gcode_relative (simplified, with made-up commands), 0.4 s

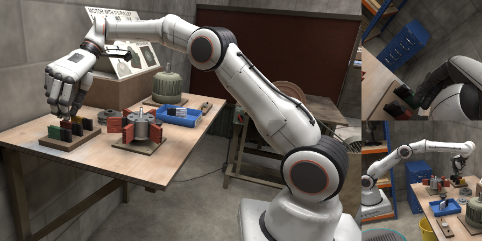R 727 -179 887, 20 9 -98, 17 98 12, 20, tips 22 46 177, 34 87 178, 9 87 178, -14 58 93, -31 55 84. Base. Camera 298 549 1185, 10 -93 -35, -99 -14 8

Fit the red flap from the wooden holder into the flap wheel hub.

G91 G1 X0.3 Y-0.9 Z-20.9 A0.0 B0.0 C0.0 S19.8
